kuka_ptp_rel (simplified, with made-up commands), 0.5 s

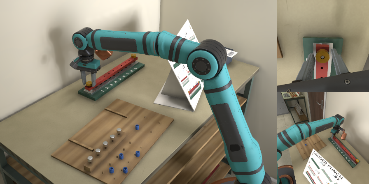R joints -10 21 78 0 81 81, 857 139 71, 0 0 -100, 95 32 0, 38. Base. Camera -144 1001 878, 53 -65 -55, -78 -63 0

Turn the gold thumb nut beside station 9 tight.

PTP_REL {A1 0.09, A2 0.01, A3 -0.02, A4 0.31, A5 -0.07, A6 -56.62}
